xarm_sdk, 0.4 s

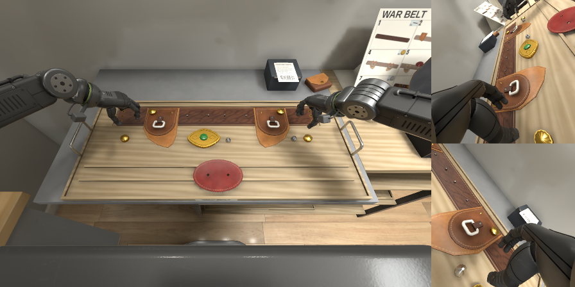R 512 -290 75, 0 0 -100, 95 30 0, 42, tips 13 12 105, 20 66 106, 6 67 105, -8 34 55, -18 32 50. L 513 282 76, 0 1 -100, -53 85 1, 41, tips 13 -13 105, 20 -66 106, 5 -66 106, -8 -34 55, -18 -33 50. Base. Head 0 58. Camera 122 0 552, 53 0 -85, 0 -100 0
right.set_servo_cartesian([511.8, -289.7, 75.2, 179.8, 0.1, 107.6])
right.set_gripper_position(439)
right.move_thumb(12.5, 12.2, 104.8)
right.move_index(19.9, 66.3, 105.6)
right.move_middle(5.6, 66.6, 105.2)
right.move_ring(-8.3, 33.8, 55.2)
right.move_little(-17.7, 32.4, 49.6)
left.set_servo_cartesian([513.2, 282.0, 75.7, 179.6, 0.5, -148.0])
left.set_gripper_position(435)
left.move_thumb(12.9, -12.6, 104.8)
left.move_index(20.0, -66.5, 105.6)
left.move_middle(5.1, -66.3, 105.6)
left.move_ring(-7.9, -33.6, 54.9)
left.move_little(-17.8, -32.9, 50.1)
base.move(0.0, 0.0, 0.0)
head.move(-0.1, 57.9)

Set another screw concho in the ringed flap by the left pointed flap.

right.set_servo_cartesian([479.5, -309.7, 62.4, 179.8, 0.2, 126.8])
right.set_gripper_position(442)
right.move_thumb(12.6, 11.9, 104.8)
right.move_index(19.9, 66.1, 105.6)
right.move_middle(5.6, 66.1, 105.1)
right.move_ring(-8.4, 33.8, 55.4)
right.move_little(-18.3, 32.5, 49.0)
left.set_servo_cartesian([479.5, 303.1, 63.4, 179.8, 0.3, -132.3])
left.set_gripper_position(438)
left.move_thumb(13.1, -12.3, 104.8)
left.move_index(20.0, -66.6, 105.7)
left.move_middle(5.1, -66.4, 105.6)
left.move_ring(-8.0, -33.8, 54.1)
left.move_little(-17.6, -32.9, 49.7)
